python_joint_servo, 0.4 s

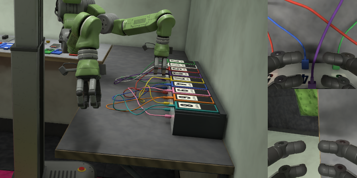R joints 80 -21 62 75 144 112 -16, 162 -660 127, 7 -40 -91, 20 90 -38, 15, tips 18 -16 131, 18 15 130, -18 15 130, -18 -16 130. L joints -36 14 40 53 127 137 64, 485 -96 87, 0 2 -100, 17 99 2, 25, tips 18 20 131, 18 -20 131, -18 -21 130, -18 20 130. Torso joints 747. Base. Camera 144 -1638 523, 14 94 -31, 99 -12 8
right.servo_j([1.402, -0.375, 1.083, 1.317, 2.507, 1.960, -0.284])
right.gripper.move(0.015)
right.move_thumb(0.018, -0.016, 0.131)
right.move_index(0.018, 0.015, 0.130)
right.move_middle(-0.018, 0.015, 0.130)
right.move_ring(-0.018, -0.016, 0.130)
left.servo_j([-0.633, 0.248, 0.693, 0.927, 2.223, 2.396, 1.121])
left.gripper.move(0.025)
left.move_thumb(0.018, 0.020, 0.131)
left.move_index(0.018, -0.020, 0.131)
left.move_middle(-0.018, -0.021, 0.130)
left.move_ring(-0.018, 0.020, 0.130)
torso.move(0.747)
base.move(0.000, 0.000, 0.000)

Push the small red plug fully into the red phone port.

right.move_thumb(0.018, -0.015, 0.131)
right.move_ring(-0.018, -0.017, 0.130)
left.servo_j([-0.636, 0.221, 0.752, 0.927, 2.177, 2.458, 1.078])
left.move_thumb(0.018, 0.021, 0.131)
left.move_index(0.018, -0.021, 0.131)
left.move_middle(-0.018, -0.020, 0.130)
left.move_ring(-0.018, 0.021, 0.131)
